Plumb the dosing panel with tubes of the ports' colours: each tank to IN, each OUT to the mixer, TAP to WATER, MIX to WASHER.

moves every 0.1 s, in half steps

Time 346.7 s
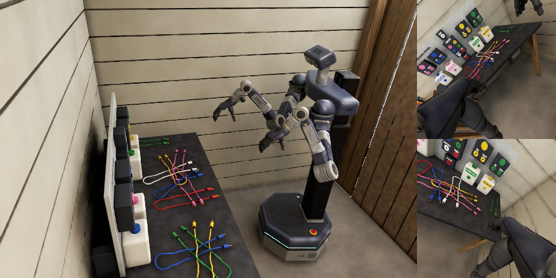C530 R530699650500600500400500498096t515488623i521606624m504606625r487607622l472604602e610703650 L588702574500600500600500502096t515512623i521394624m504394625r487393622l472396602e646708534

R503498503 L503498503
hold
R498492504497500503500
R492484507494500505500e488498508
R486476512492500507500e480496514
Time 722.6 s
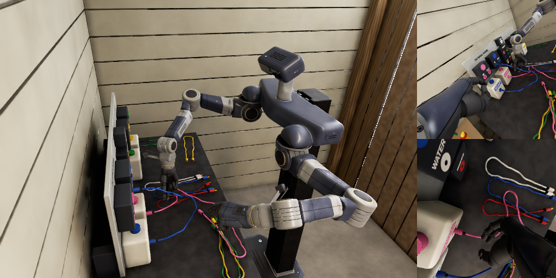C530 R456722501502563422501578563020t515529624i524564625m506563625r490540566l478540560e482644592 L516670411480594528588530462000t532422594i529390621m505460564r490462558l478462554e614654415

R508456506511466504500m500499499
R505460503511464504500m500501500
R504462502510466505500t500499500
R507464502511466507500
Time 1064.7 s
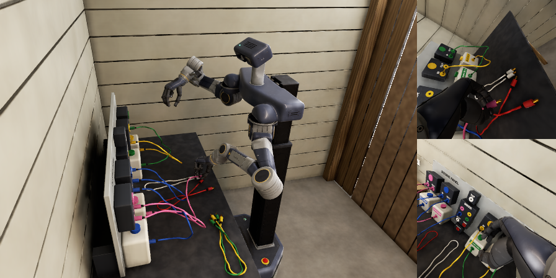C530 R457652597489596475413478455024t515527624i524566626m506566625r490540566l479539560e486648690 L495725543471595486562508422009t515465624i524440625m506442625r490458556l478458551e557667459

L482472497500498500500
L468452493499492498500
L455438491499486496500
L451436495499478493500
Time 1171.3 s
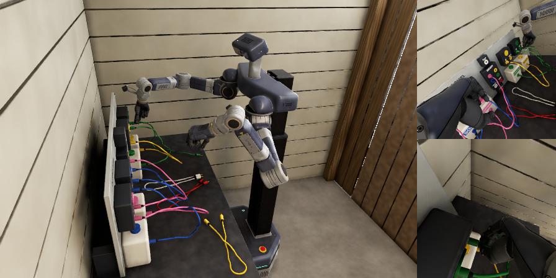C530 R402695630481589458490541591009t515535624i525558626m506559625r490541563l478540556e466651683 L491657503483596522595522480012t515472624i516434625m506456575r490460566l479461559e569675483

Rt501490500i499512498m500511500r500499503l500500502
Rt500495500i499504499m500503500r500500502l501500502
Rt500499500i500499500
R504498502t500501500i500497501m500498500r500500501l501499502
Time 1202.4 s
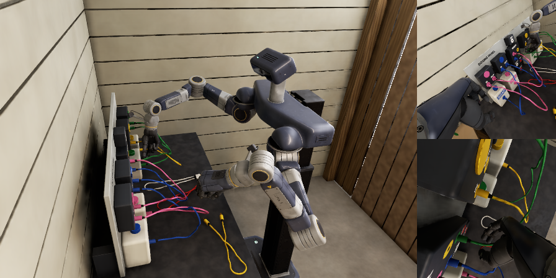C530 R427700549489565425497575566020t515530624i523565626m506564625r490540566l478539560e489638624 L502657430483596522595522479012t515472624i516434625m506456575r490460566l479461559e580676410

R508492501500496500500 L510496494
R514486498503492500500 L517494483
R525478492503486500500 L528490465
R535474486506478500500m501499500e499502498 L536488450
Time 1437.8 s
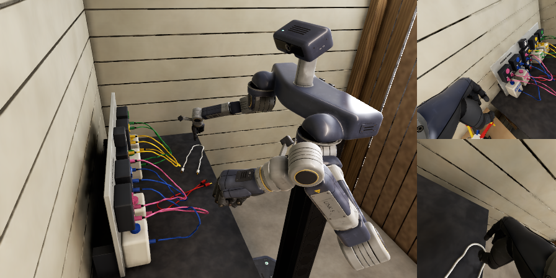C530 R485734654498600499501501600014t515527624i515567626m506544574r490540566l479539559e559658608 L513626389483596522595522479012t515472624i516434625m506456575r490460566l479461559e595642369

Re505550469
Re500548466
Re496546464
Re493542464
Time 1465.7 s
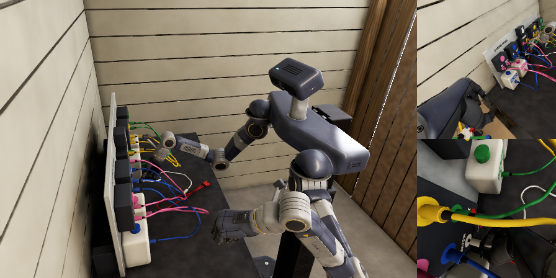C530 R425721528453552429484574565006t515532625i515562625m506544574r491540565l479539560e520713562 L514657389483596522595522479012t515472624i516434625m506456575r490460566l479461559e595673369

R501500502
Rt500506500i501495500
Rt500506499i501492499
Rt500505500
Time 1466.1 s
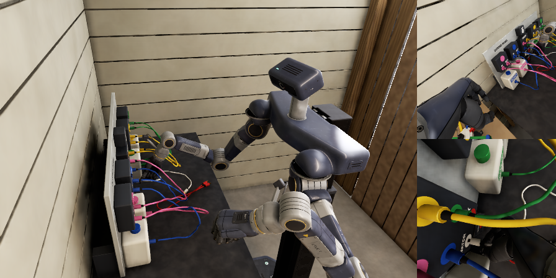C530 R425722528453552429484574565000t515538625i516558626m506544574r491540565l479539560e520713562 L514657389483596522595522479012t515472624i516434625m506456575r490460566l479461559e595673369

Rt500505500i500498500
Rt500507498i501492498
Rt502514495i503485495m500500497r500501498l500500498
Rt502520491i504478491r500500497l501500497
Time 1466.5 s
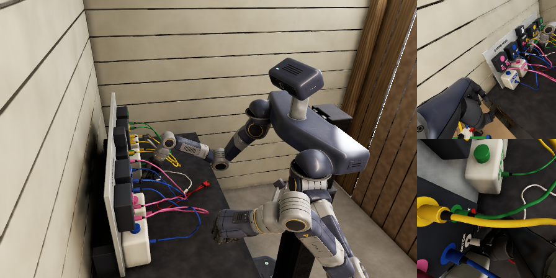C530 R425722528453552429484574565000t515540625i516555626m506544573r490540565l479539559e520713562 L514657389483596522595522479012t515472624i516434625m506456575r490460566l479461559e595673369

Rm500500497
Rt502520492i503479491m500500497r500500497l501501497
Rm500500497r500500497
Rm500500497l500500498
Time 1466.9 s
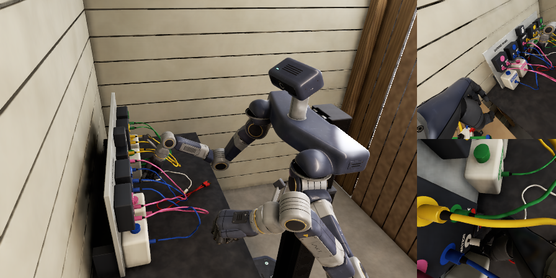C530 R425722528453553429484574565000t515541624i517554626m506544569r491540561l479540555e520713562 L514657389483596522595522479012t515472624i516434625m506456575r490460566l479461559e595673369

Rt502521491i503478490m500500497r499500497l500500498
Rm500500497l500500498
Rm500500497r500501497l500501498
Rm500500497r500501498l500501498
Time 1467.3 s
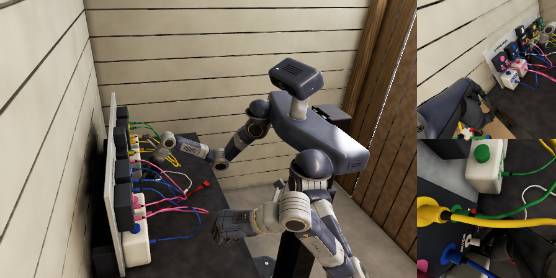C530 R425722528453552429484574565000t515541624i516554626m506544566r490540558l479540553e520713562 L514657389483596522595522479012t515472624i516434625m506456575r490460566l479461559e595673369

Rt503527488i505473487
R500498500t504528487i506471486m500501498r500501499l500501498
Ri506471485
R499498498t504528486r500501499
Rr499501499
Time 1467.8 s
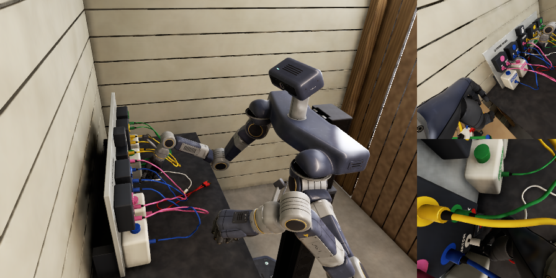C530 R425722528453553429484574565000t515541624i516554626m506545563r490542557l478542551e520713562 L514657389483596522595522479012t515472624i516434625m506456575r490460566l479461559e595673369

Rr499501499
hold
hold
R496496498t505535482i507466480
R493494498t505536480i508464478
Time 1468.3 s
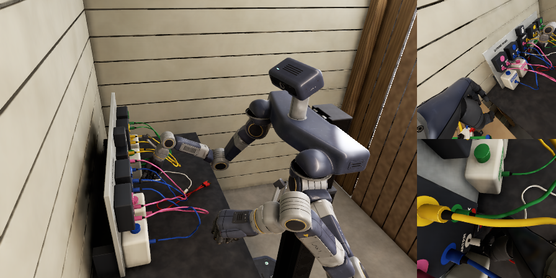C530 R425722528453553429484574565000t515541624i516553626m506545563r490543556l478542551e520712562 L514657389483596522595522479012t515472624i516434625m506456575r490460566l479461559e595673369

R490492495
R488492495
Re492492507
hold
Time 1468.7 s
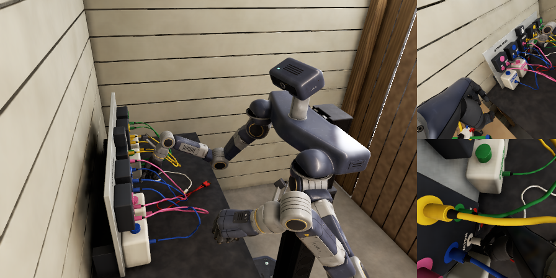C530 R424721527454553429485574565000t513545623i517552625m506545563r490543556l478542551e519711562 L514657389483596522595522479012t515472624i516434625m506456575r490460566l479461559e595673369

R492494499
hold
hold
R489494499
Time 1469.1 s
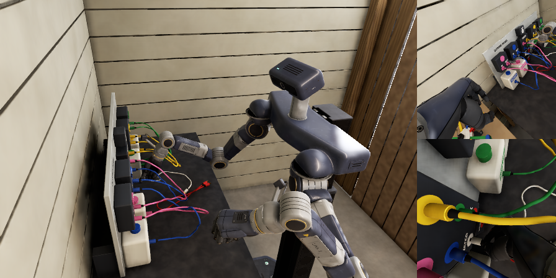C530 R424721527454553429485574565000t510547622i517551625m506545563r490543556l478542551e519711562 L514657389483596522595522479012t515472624i516434625m506456575r490460566l479461559e595673369

R485494497
R483492496
R479492494t510530483
hold
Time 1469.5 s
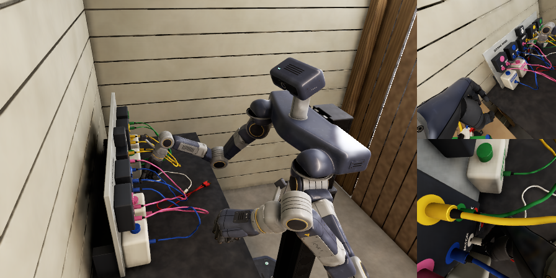C530 R424721527454554429485574565000t509547621i517552625m506545563r490543556l478542551e518711562 L514657389483596522595522479012t515472624i516434625m506456575r490460566l479461559e595673369

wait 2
R485494497
R487496498
R492498499
R494498500
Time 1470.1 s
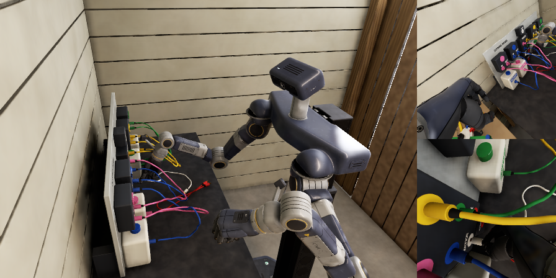C530 R424722527454553429485574565000t509547621i517551625m506545563r490543556l478542551e518711562 L514657389483596522595522479012t515472624i516434625m506456575r490460566l479461559e595673369

hold
hold
hold
R500496500t510526486i507470482m500500501r500500501l500500501
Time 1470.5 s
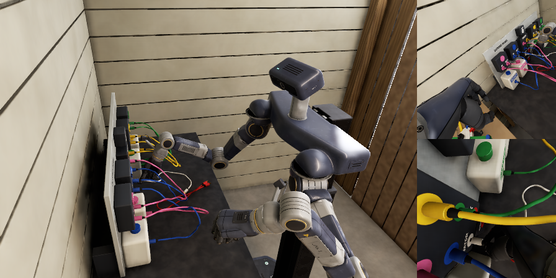C530 R424722527454553429485574565000t509547621i517551625m506545563r490543556l478542551e518711562 L514657389483596522595522479012t515472624i516434625m506456575r490460566l479461559e595673369

R505500503500500500500t508510495i503485492m500501503r500499502l501499503
Rt506492502i500503499m500497507r500498505l501498507
Rt506485503i499510501m500498510r500498508l501497506
Rt506484503i498512501r500499508l501498505
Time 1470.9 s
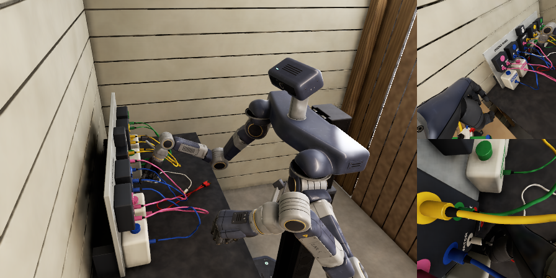C530 R424722527454553429485574565000t511544622i517553624m506544568r490541560l479540555e519712562 L513657389483596522595522479012t515472624i516434625m506456575r490460566l479461559e595673369

Rt503490502i498508501r500500506
Ri499503500r500500505l500500502
Rt499500500
Rt500501500
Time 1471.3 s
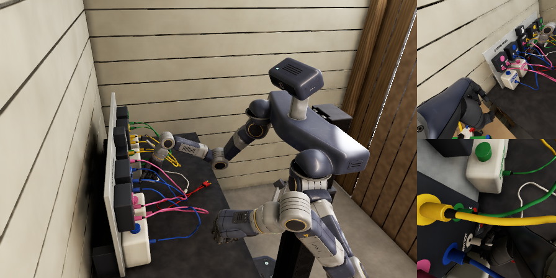C530 R424722527454553429485574565007t515531625i515562625m506543574r490540568l479539559e519712562 L514657389483596522595522479012t515472624i516434625m506456575r490460566l479461559e595673369

hold
Rr501500500
hold
Rr500500499
R503498503r500501499
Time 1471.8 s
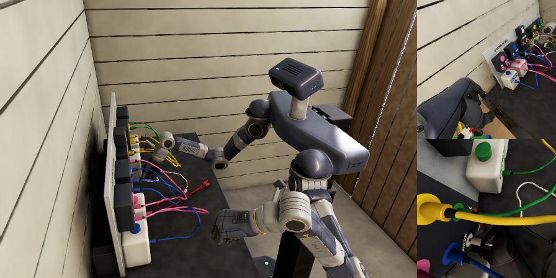C530 R424722527454553429485574565006t515532625i515562625m506543574r490540568l479539560e519712562 L514657389483596522595522479012t515472624i516434625m506456575r490460566l479461559e595673369

R502496506r500501498
R501494507
R502492509500500503500
R502492509
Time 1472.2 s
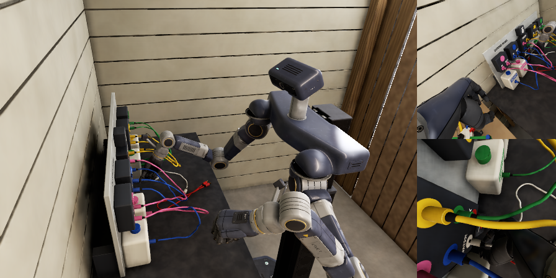C530 R424721528453553429484574565006t515532625i515562625m506543574r491541566l479539560e519712563 L514657389483596522595522479012t515472624i516434625m506456575r490460566l479461559e595673369

hold
Rr499499500
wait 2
R503498503498500501500
hold
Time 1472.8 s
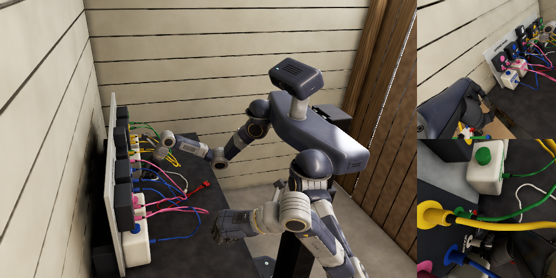C530 R424721529453552429484574565006t515532625i515562625m506543574r490540566l478539560e520712563 L514657389483596522595522479012t515472624i516434625m506456575r490460566l479461559e595673369

R503498503498502501500
hold
hold
Rt500505500i501497500
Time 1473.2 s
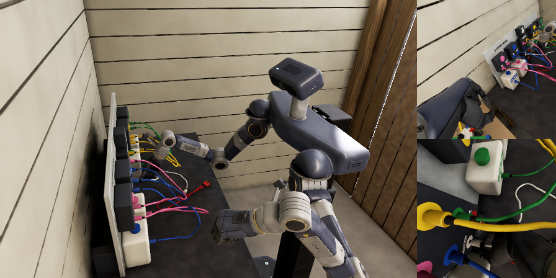C530 R424720529452552429484574565006t515532625i515562625m506543574r490540566l478539560e520712563 L514657389483596522595522479012t515472624i516434625m506456575r490460566l479461559e595673369

Ri501496500
Rt500506500
Rt500505500i500496500
Rt500505500i500496500
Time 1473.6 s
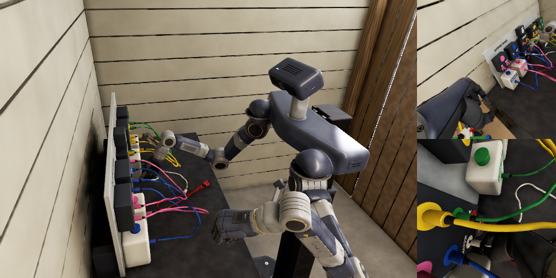C530 R424720529452552429484574565000t515538625i516558626m506543574r490540566l478539560e520712563 L514657389483596522595522479012t515472624i516434625m506456575r490460566l479461559e595673369

Rt500502499i500499500
Rt500509497i501492498m500500499r500500499l501500499
Rt501515495i502486495m500500497r500500497l501500497
Rt501518494i502484494
Ri503485494m500500497r500500497
